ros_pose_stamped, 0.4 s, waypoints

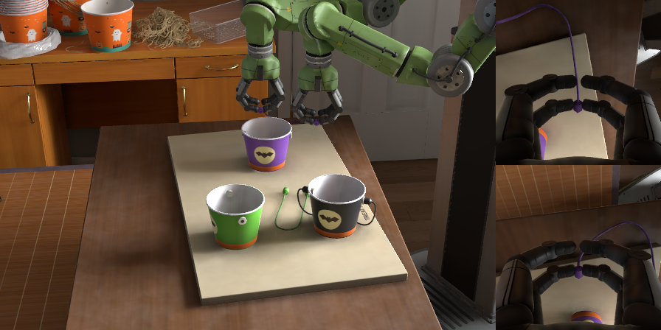R 433 -247 53, -3 -5 -100, -87 50 0, 3, tips 18 -10 131, 18 9 130, -18 11 131, -18 -11 131. L 355 -114 58, -3 -5 -100, -84 55 0, 4, tips 19 10 130, 18 -10 130, -18 -13 132, -18 12 132. Base. Camera 1351 1366 924, -42 -77 -49, -87 49 -1
right_pose: {position: {x: 0.4331, y: -0.2471, z: 0.0532}, orientation: {x: 0.502, y: -0.865, z: 0.014, w: 0.024}}
right_gripper: {position: 0.0031}
right_thumb: {thumb_x: 0.0184, thumb_y: -0.0098, thumb_z: 0.1306}
right_index: {index_x: 0.0184, index_y: 0.0093, index_z: 0.1305}
right_middle: {middle_x: -0.0184, middle_y: 0.0112, middle_z: 0.1311}
right_ring: {ring_x: -0.0184, ring_y: -0.0115, ring_z: 0.1311}
left_pose: {position: {x: 0.3554, y: -0.1142, z: 0.0575}, orientation: {x: 0.474, y: -0.880, z: 0.014, w: 0.026}}
left_gripper: {position: 0.0036}
left_thumb: {thumb_x: 0.0186, thumb_y: 0.0099, thumb_z: 0.1304}
left_index: {index_x: 0.0184, index_y: -0.0097, index_z: 0.1302}
left_middle: {middle_x: -0.0184, middle_y: -0.0127, middle_z: 0.1323}
left_ring: {ring_x: -0.0184, ring_y: 0.0125, ring_z: 0.1322}
base: {forward: 0.0000, left: 0.0000, turn_left: 0.000}

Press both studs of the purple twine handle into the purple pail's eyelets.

right_pose: {position: {x: 0.4692, y: -0.2332, z: 0.0849}, orientation: {x: 0.657, y: -0.753, z: 0.028, w: 0.018}}
right_gripper: {position: 0.0030}
right_index: {index_x: 0.0184, index_y: 0.0092, index_z: 0.1305}
right_middle: {middle_x: -0.0184, middle_y: -0.0048, middle_z: 0.1211}
right_ring: {ring_x: -0.0184, ring_y: 0.0050, ring_z: 0.1211}
left_pose: {position: {x: 0.3638, y: -0.0978, z: 0.0891}, orientation: {x: 0.276, y: -0.961, z: 0.017, w: 0.030}}
left_gripper: {position: 0.0044}
left_thumb: {thumb_x: 0.0185, thumb_y: 0.0102, thumb_z: 0.1305}
left_index: {index_x: 0.0184, index_y: -0.0093, index_z: 0.1303}
left_middle: {middle_x: -0.0184, middle_y: -0.0071, middle_z: 0.1299}
left_ring: {ring_x: -0.0184, ring_y: 0.0074, ring_z: 0.1304}
base: {forward: 0.0001, left: -0.0001, turn_left: 0.000}
